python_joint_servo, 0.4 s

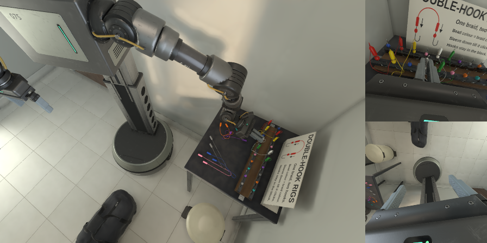R joints 114 4 -92 136 -72 16 -135, 313 -49 1188, 0 0 -100, 0 -100 0, 110. L joints 0 67 -113 65 42 -68 -22, 70 827 847, 28 90 -33, 95 -30 1, 8. Torso joints 891. Base. Camera 524 557 1689, -47 -15 -87, -25 97 -3
right.servo_j([1.994, 0.069, -1.603, 2.378, -1.257, 0.286, -2.363])
right.gripper.move(0.110)
left.servo_j([0.006, 1.178, -1.971, 1.137, 0.733, -1.195, -0.386])
left.gripper.move(0.008)
torso.move(0.891)
base.move(0.000, 0.000, 0.000)

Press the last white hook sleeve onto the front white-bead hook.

right.servo_j([1.995, 0.062, -1.603, 2.367, -1.258, 0.290, -2.367])
left.servo_j([-0.004, 1.163, -1.947, 1.107, 0.695, -1.170, -0.360])
left.gripper.move(0.005)
